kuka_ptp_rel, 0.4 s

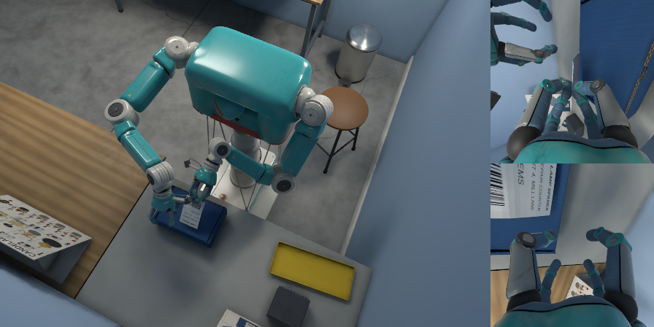R joints 77 28 -62 83 63 -83 94, 564 -50 174, 35 11 -93, 84 -47 26, 59, tips 0 -36 123, 36 0 123, 0 36 123, -36 0 123. L joints 34 3 -52 116 -23 -99 99, 456 13 166, 85 -3 -52, -39 -71 -59, 0, tips 0 6 120, 7 0 120, 0 -7 121, -6 0 120. Torso joints 443. Base. Camera 806 362 1435, -40 -18 -90, -45 89 2

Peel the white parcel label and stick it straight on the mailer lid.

R: PTP_REL {A1 0.06, A2 0.01, A3 0.04, A4 -0.02, A5 0.06, A6 -0.05, A7 -0.03}
R: GRIP(59.3)
L: PTP_REL {A1 1.56, A2 -5.04, A3 -2.30, A4 -4.76, A5 -2.07, A6 -1.33, A7 1.81}
L: SET_index({index_x 0.1, index_y 1.0, index_z 0.1})
L: SET_middle({middle_x -1.0, middle_y 0.0, middle_z 0.0})
L: SET_ring({ring_x -1.0, ring_y 1.0, ring_z 0.1})
